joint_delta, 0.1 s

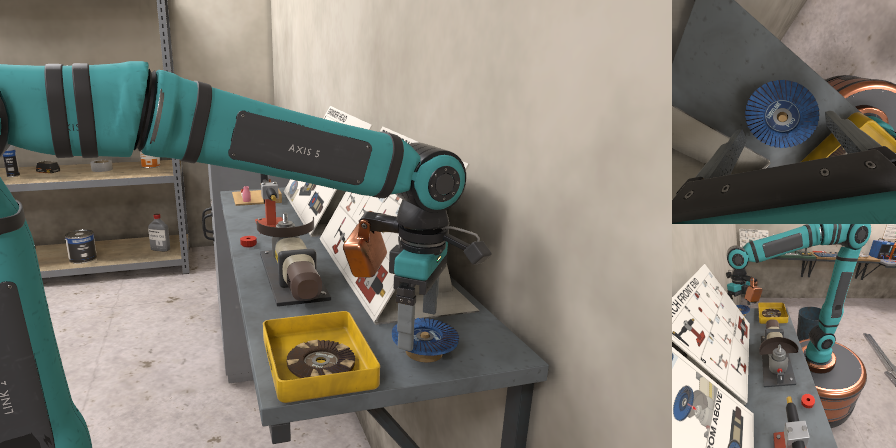R joints -14 -8 115 0 74 -132, 545 121 49, 0 0 -100, -56 -83 0, 110. Camera 316 -581 445, 14 94 -31, 99 -15 0

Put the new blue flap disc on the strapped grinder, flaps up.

R500502510500487500500
